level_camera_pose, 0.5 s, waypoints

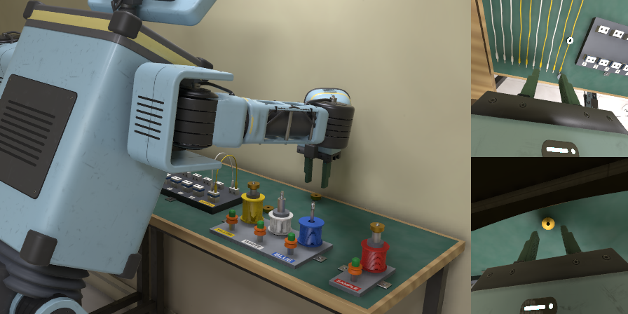R 241 545 1528, 2 100 3, 74 1 -68, 44. L -318 444 1672, -1 100 0, 73 0 -68, 39. Base. Camera 605, 1 30 95, 100 -3 0
R560636632502600503574501432044 L420611668499600500573500432039 B500500500

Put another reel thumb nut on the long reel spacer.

R561640634502600504574501432044
